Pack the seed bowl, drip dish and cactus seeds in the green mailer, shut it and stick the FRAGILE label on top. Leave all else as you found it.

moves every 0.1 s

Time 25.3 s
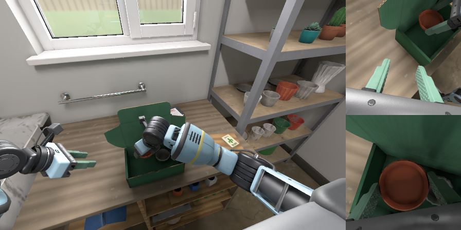C539 R466629348466588532568500573082e557597305 L428608322538579549579500439046e383599230

R486502499
hold
hold
hold
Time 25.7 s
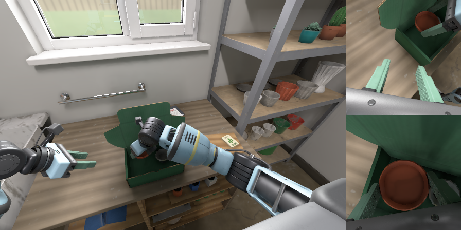C539 R464629348465588532568500573082e554597305 L428608322538579549579500439046e383599229

hold
R498512500
R497525500500499500500
R497533500
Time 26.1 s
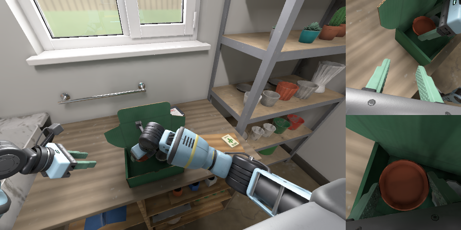C539 R463636348465588531567500574082e554599304 L428608322538579549579500439046e383599229

R498532501
R499531500
R499528500
R499522500
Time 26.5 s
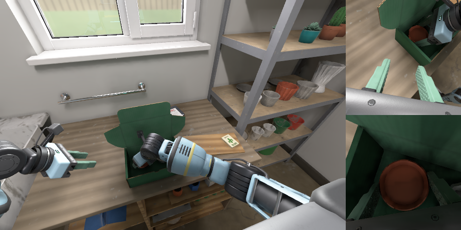C539 R462650348465588531567500574082e553602301 L428608322538579549579500439046e383599229

R500517499
R501509500
R501503500500500500514
hold
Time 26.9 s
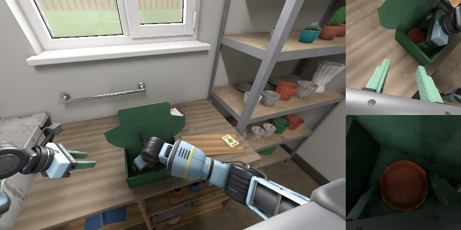C539 R463653348465588532567500574093e552603300 L428608322538579549579500439046e383599229

hold
R500500500
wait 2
R500488500
R502474499
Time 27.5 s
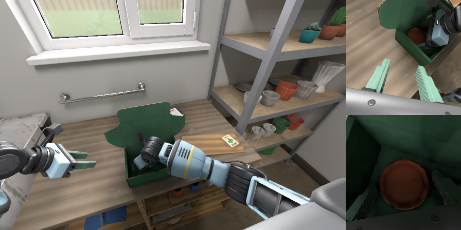C539 R463651348465588531567500574096e553603300 L428609322538579549579500439046e383599229

R510461497e512495507
R521457493
R538464488
R551476484500501500500
